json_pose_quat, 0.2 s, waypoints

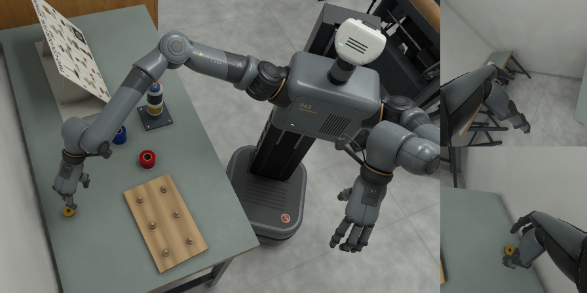R 516 -672 903, -1 8 -100, 97 -23 -3, 36, tips 17 10 123, 27 82 125, 6 44 75, -13 40 67. L 534 13 1235, 0 0 -100, -100 0 0, 96, tips 17 13 122, 29 -106 123, 6 -107 125, -18 -107 121. Base. Camera 913 -309 2058, -51 1 -86, -21 97 14
{"right": {"position": [0.516, -0.672, 0.903], "rotation": [0.035, -0.784, -0.620, -0.024], "gripper": 0.036, "thumb": [0.017, 0.010, 0.123], "index": [0.027, 0.082, 0.125], "middle": [0.006, 0.044, 0.075], "ring": [-0.013, 0.040, 0.067]}, "left": {"position": [0.534, 0.013, 1.235], "rotation": [0.000, -0.707, 0.707, 0.000], "gripper": 0.096, "thumb": [0.017, 0.013, 0.122], "index": [0.029, -0.106, 0.123], "middle": [0.006, -0.107, 0.125], "ring": [-0.018, -0.107, 0.121]}, "base": [0.000, 0.000, 0.000]}

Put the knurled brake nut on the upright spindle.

{"right": {"position": [0.522, -0.709, 0.871], "rotation": [0.003, -0.818, -0.575, -0.011], "gripper": 0.035, "thumb": [0.017, 0.011, 0.123], "middle": [0.006, 0.044, 0.074]}}
